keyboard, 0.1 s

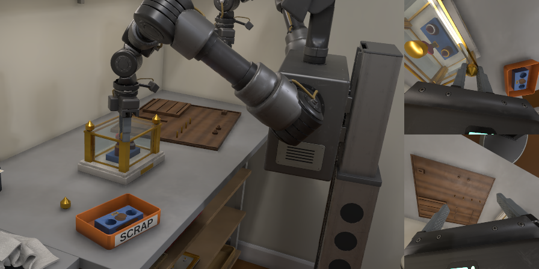R 94 341 1653, 0 100 0, 22 0 -97, 110. L -175 483 1241, 0 100 0, 39 0 -92, 23. Base. Camera 1423, 3 35 94, 100 -8 0

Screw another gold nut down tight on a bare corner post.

L> q4 z10
